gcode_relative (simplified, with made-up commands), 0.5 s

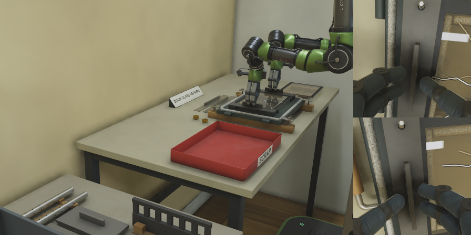R 370 -153 98, 0 11 -99, 0 99 11, 16, tips 0 -18 145, 12 16 146, -12 16 146. L 368 143 98, 0 11 -99, 0 -99 -11, 17, tips 0 18 146, 12 -16 146, -12 -16 146. Base. Camera -195 1729 578, 48 -81 -32, -86 -51 2

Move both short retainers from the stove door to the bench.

T1 G91 G1 X0.3 Y-0.2 Z-3.8 A-0.1 B-0.1 C0.0 S0.0
T1 M100 (thumb) 0.0 6.5 0.0
T1 M100 (index) 0.0 -6.1 0.0
T1 M100 (middle) 0.0 -7.2 0.0
T2 G91 G1 X0.4 Y0.0 Z-4.4 A0.0 B0.0 C0.0 S0.0
T2 M100 (thumb) 0.0 -6.9 0.0
T2 M100 (index) 0.0 7.4 0.1
T2 M100 (middle) 0.0 6.3 0.1
